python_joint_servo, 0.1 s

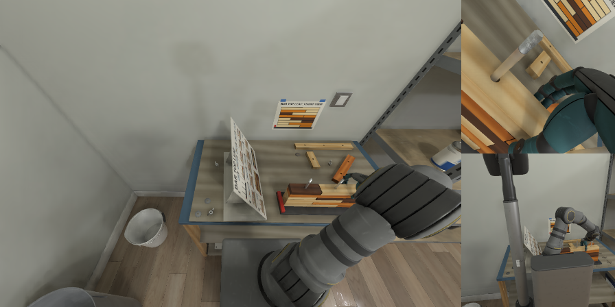R joints 52 19 -11 108 52 48 -98, 345 -327 151, 0 0 -100, 100 1 0, 53, tips 13 6 105, 18 72 105, 4 71 105. Torso joints 590. Base. Head 0 47. Camera 19 158 713, 68 0 -73, 0 -100 0
arm.servo_j([0.911, 0.335, -0.199, 1.883, 0.915, 0.837, -1.710])
arm.gripper.move(0.053)
arm.move_thumb(0.013, 0.006, 0.105)
arm.move_index(0.018, 0.072, 0.105)
arm.move_middle(0.004, 0.071, 0.105)
torso.move(0.590)
base.move(0.000, 0.000, 0.000)
head.move(0.000, 0.819)

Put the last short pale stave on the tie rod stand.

arm.servo_j([0.904, 0.318, -0.204, 1.880, 0.900, 0.844, -1.680])
arm.gripper.move(0.054)
arm.move_middle(0.004, 0.072, 0.105)
